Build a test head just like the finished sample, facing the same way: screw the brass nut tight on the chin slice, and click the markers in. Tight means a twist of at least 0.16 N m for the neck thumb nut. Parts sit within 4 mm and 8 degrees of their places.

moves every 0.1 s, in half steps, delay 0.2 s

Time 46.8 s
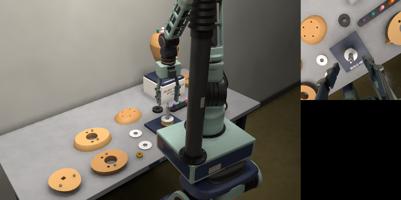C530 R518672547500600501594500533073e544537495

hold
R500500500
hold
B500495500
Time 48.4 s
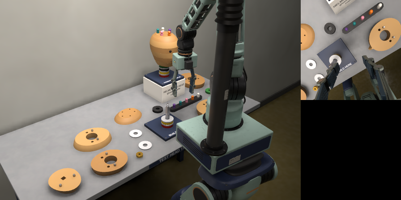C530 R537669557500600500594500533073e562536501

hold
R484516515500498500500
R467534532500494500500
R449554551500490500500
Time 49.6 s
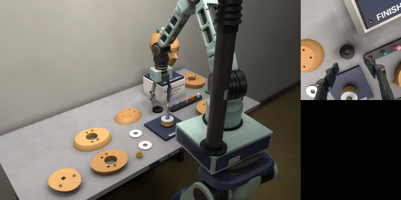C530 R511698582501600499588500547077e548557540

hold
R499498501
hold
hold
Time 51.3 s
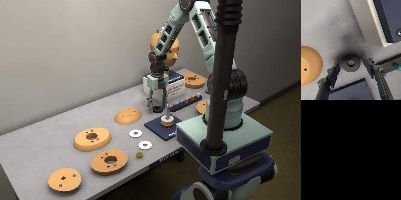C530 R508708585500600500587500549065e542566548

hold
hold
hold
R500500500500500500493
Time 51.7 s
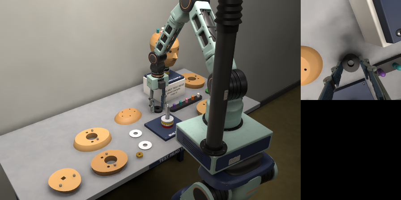C530 R508708586500600500587500549051e543566548

hold
R500500500500500500504
hold
hold
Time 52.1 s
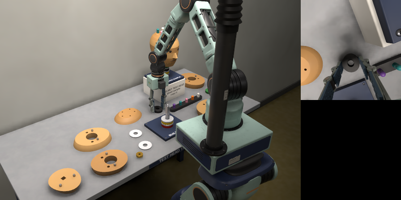C530 R508708586500600500587500549050e543566548

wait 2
R502472496
R503442489
R509418468
R515408448
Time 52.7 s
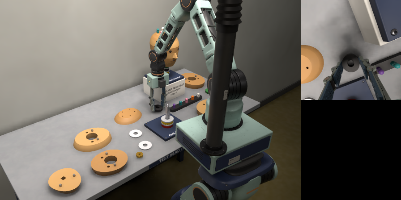C530 R508704585500600500587500548050e543564547

R517400436
R519402429
R522410423
R524420419
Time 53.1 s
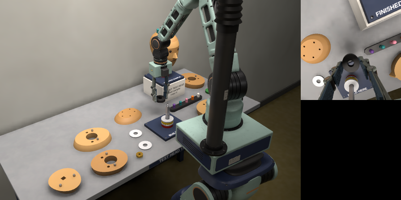C530 R511683573499600501587500549050e550550531

R523444415
R522476418
R519506434
R514524455
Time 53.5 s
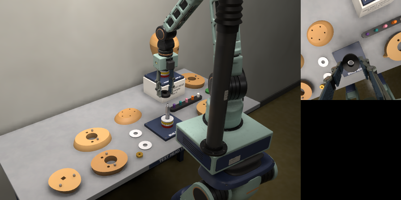C530 R516668556499600501587500549050e557538508

R507522478
hold
hold
hold
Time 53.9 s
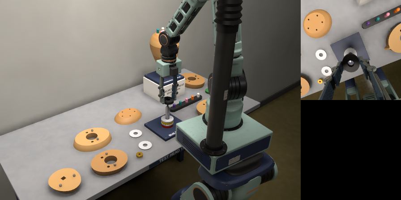C530 R519672547500600500587500549050e558537502

R497512500
R496526498
R497532500
R500534500
R501538499
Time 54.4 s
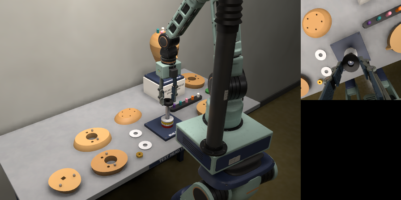C530 R518675547500600500587500549050e557537505

R499544499
R500554500501500499490
R500560500
R500550500500500500500
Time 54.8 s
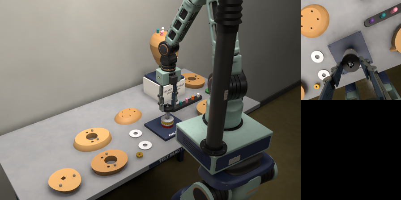C530 R518683547500600500587500548053e554540513

R500534500
R500516500
R500504500
hold
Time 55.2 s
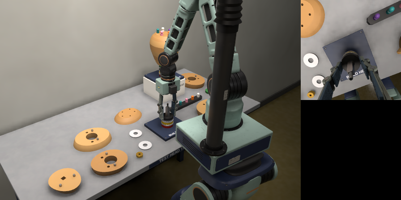C530 R518694547500600500587500549054e548545522

hold
R500500500500500500515
hold
hold
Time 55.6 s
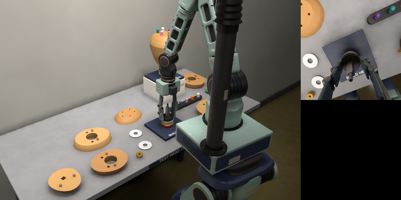C530 R518695547500600500587500549054e548545523

hold
hold
hold
R501478499e520490487
R502458493500504500500
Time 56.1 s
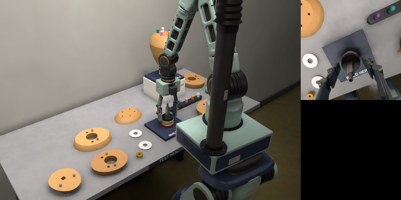C530 R518695547500600500587500549070e548545523

R506460473500520500500
R501478450499532499505
R478494437499530499500
R450508427500520500507
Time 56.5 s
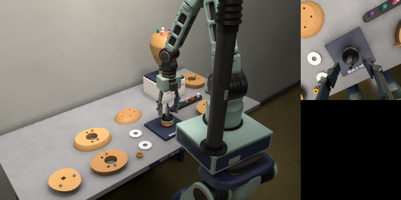C530 R519687541500600500593500537073e552541513

R432526422500506500500
R426544421497492500500
R426554427499480501500
R428558433499474501500
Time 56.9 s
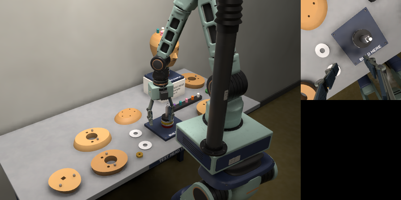C530 R505693525501600500595499531079e539543511

R439548445499474501500
R458534463499480501503
R480516481500490503500
hold
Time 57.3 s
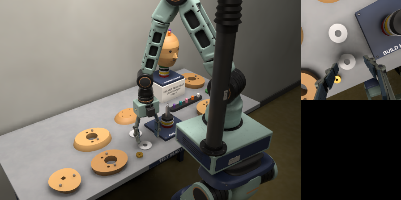C530 R493702514501600500589499546080e524549511

R500500500
hold
hold
hold
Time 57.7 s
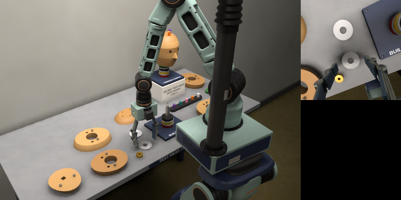C530 R491704512500600500587500548083e521551510

R500514500
R500528500
R500526500
R500512500
R500504500
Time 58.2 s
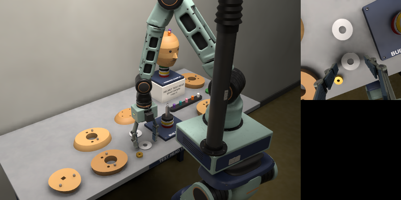C530 R491707512500600500588500548083e518553510

hold
hold
R500500500500500500467
hold
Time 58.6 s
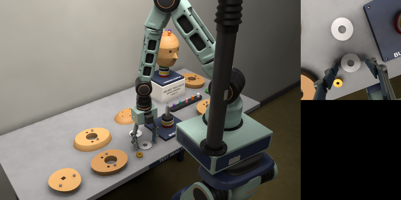C530 R491709512500600500587500548083e516554510

hold
hold
hold
hold
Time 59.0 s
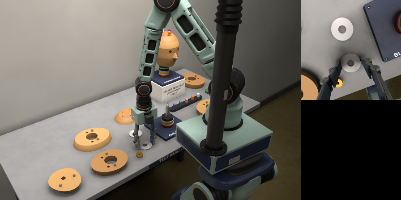C530 R491709512500600500587500548058e516554510

hold
hold
R504470504
R509438510
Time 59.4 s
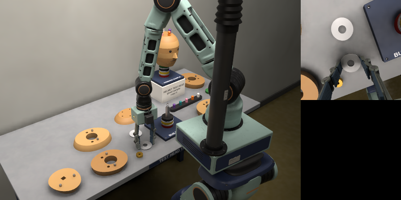C530 R491709512500600500587500548057e516554510

R526416528
R540408547
R551404559499502499500
R555404564
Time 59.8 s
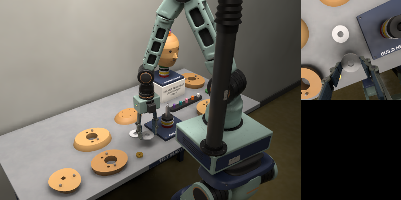C530 R495694516500600501587500548057e529546510

R556410568
R556420574
R556444579
R553472579
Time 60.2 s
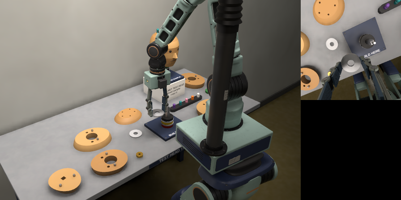C530 R507674531499600500588501548057e552537501

R541504566501498499500
R528526542
R513522523501498499500
hold
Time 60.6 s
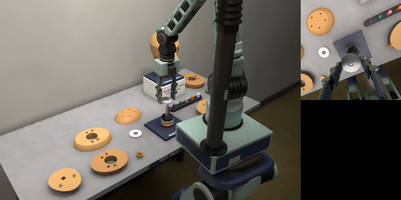C530 R518672546500600500588500548057e557537502

hold
hold
R500516500
R500532500
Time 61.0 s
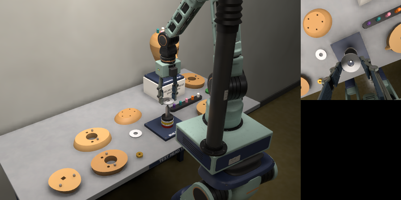C530 R518672547500600500587500549057e557537503

R500538500
R501538499
R500548497
R499558499
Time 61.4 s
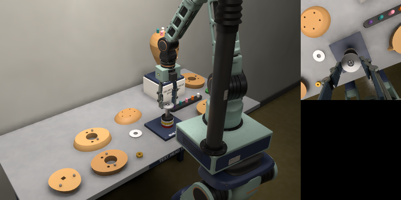C530 R518679547500600500587500549057e555538508

R500554500
R500540500
R500520500
hold
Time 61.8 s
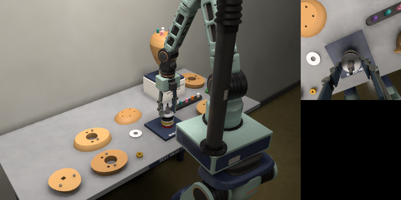C530 R518691547500600500587500549057e550543518

hold
R500500500500500500515
hold
hold
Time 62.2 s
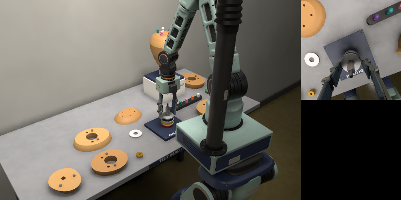C530 R518692547500600500587500549057e548544520

hold
hold
hold
R498482507500502500500
R495466518500504500500
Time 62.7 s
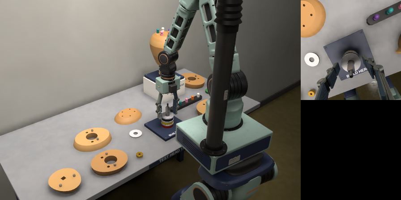C530 R518692547500600500587500549073e548544520

R495468548500508500500
R500482578500510500500
R526492595500508500500e523516544
R558498596500506500503e536518546
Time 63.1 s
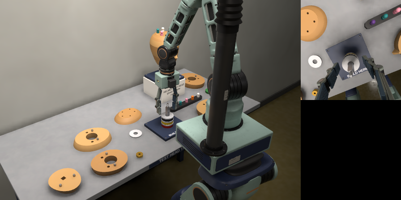C530 R517687552500600501589500546073e551543518

R580502592500502500500
R589504589
R593504588
R592506587501498501500
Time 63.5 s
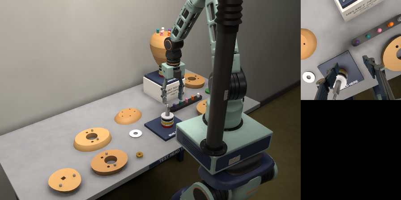C530 R528686573500600500591500542076e557546527

R589508589
R588508591501498499500
R586510592501498499503
R583514592501498499500
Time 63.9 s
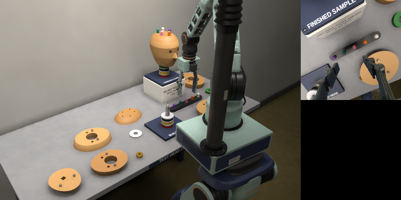C530 R551688595499600499590501543076e570554539

R585522593501498499500
R583528592501496499500
R582536588503496500500
R577542582504496499500
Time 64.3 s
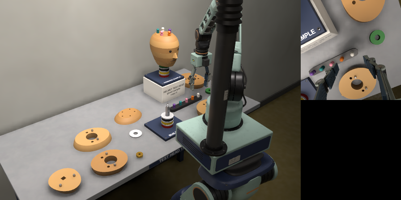C530 R567690612500600499589501545079e577562548

R562542565504496499500
R540534544501496499500
R521518524
R505506509
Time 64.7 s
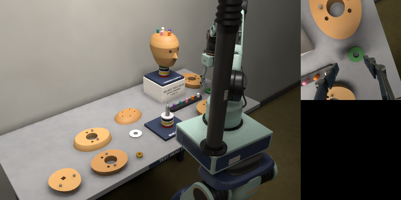C530 R584699629500600499588501548079e585578558

R499500501
hold
hold
hold
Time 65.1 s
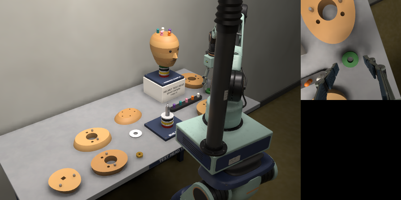C530 R587702632500600499587500549079e586582560

R499512501
R497526503
R497530503
R499526501
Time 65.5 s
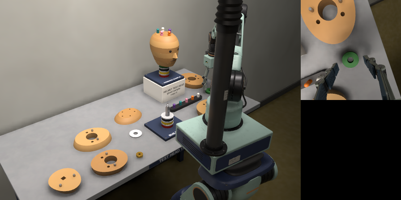C530 R586702633500600500587500549079e586582560

R500514500
R500506500
R500500500
R500500500501500501467
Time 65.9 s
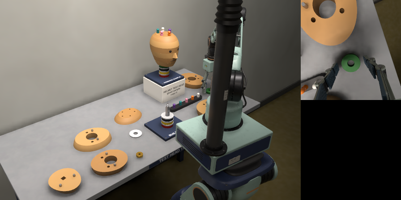C530 R586708633500600500587500549079e585585562

hold
R500500500500500500500
hold
R500500500
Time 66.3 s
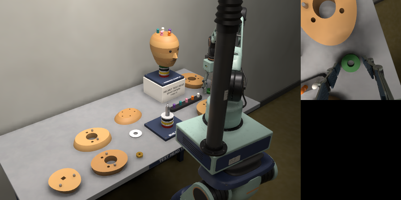C530 R586708633500600500587500549065e586585562

hold
hold
hold
hold
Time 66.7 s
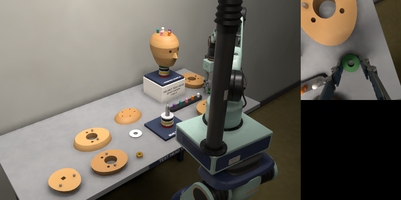C530 R586708633500600500587500549051e586585562

R500500500500500500493
R500500500500500500504
hold
hold
hold
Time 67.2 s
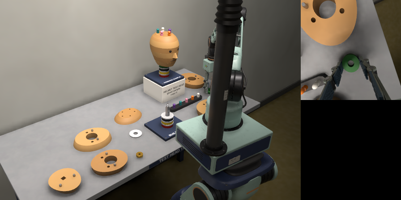C530 R586708633500600500587500549050e586585562

hold
R496476496
R489452485e501462480
R469438460e493438466
R449440435
R435440419
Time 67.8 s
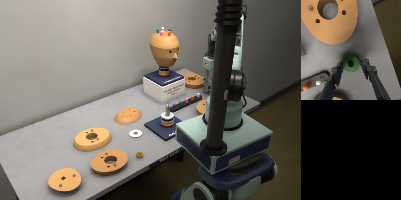C530 R585703632500600500587500549050e586581560

R431442412
R429446410
R427446410
R427446407
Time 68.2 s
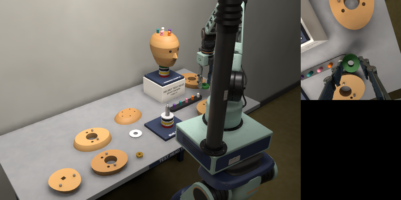C530 R572690615500600501587499549050e579563548

R428448409
R428452409
R425454406
R424458404
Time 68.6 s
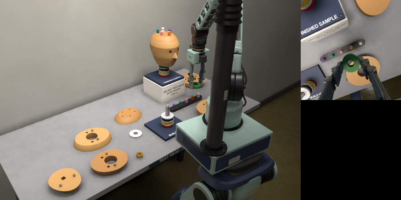C530 R556678596500600501587499549050e571548531

R423460406
R423468406
R423478403
R423498403497500500500
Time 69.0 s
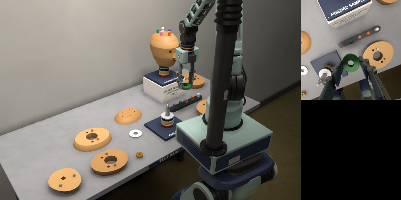C530 R540669575500600501587499549050e564539513

R427516407
R441528429
R459530451
R477520475
